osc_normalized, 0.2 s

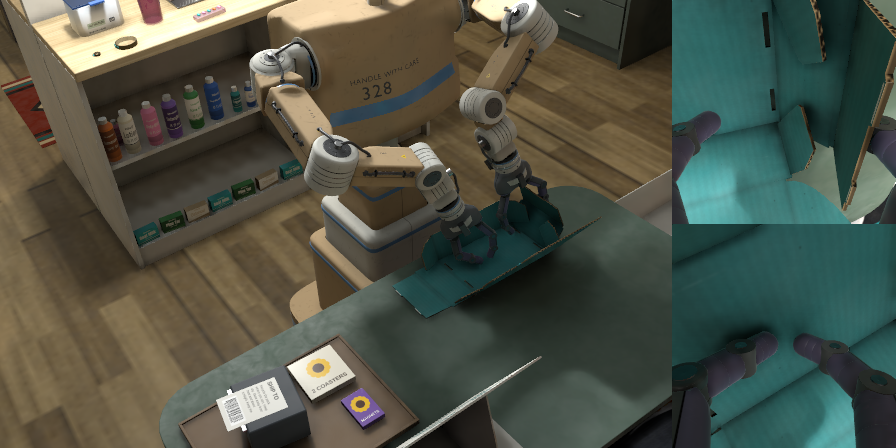R 424 -21 22, 28 36 -89, 31 84 45, 10, tips 0 -12 145, 0 14 147. L 427 103 77, 21 26 -94, 2 96 27, 89, tips 0 54 147, 0 -52 147. Base. Camera 1356 -911 1196, -67 38 -64, 55 83 -9

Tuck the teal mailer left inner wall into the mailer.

[0.000, 0.000, 0.000, 0.000, 0.000, 0.000, 0.39, 0.000, 0.000, 0.000, 0.000, 0.000, 0.000, 0.026, 0.033, -0.084, 0.000, 0.000, 0.000, -0.41, 0.000, 0.000, 0.000, 0.000, 0.000, 0.000, 0.000, 0.000, 0.000]
